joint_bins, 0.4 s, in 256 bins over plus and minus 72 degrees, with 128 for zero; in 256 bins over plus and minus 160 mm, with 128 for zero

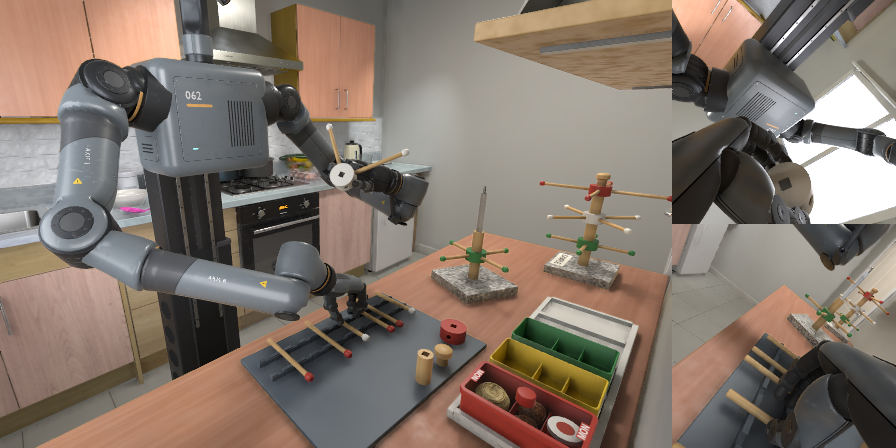R joints 30 30 -56 78 -94 39 120, 453 67 51, 2 19 -98, 15 97 19, 22, tips 17 28 123, 25 66 125, 6 66 125, -13 40 66. L joints 3 45 -20 96 -30 98 1, 386 135 345, 20 -96 19, 96 15 -25, 46, tips 18 -13 124, 26 -75 125, 6 -74 124, -14 -43 56. Torso joints 831. Base. Camera 872 -457 474, -62 72 -30, 76 65 0

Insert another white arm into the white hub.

128 128 128 128 128 128 128 58 128 128 128 128 128 128 128 128 128 128 128 128 120 130 138 133 116 121 109 81 128 128 128 128 128 128 128 128 128 128 128 128 128 128 128 128
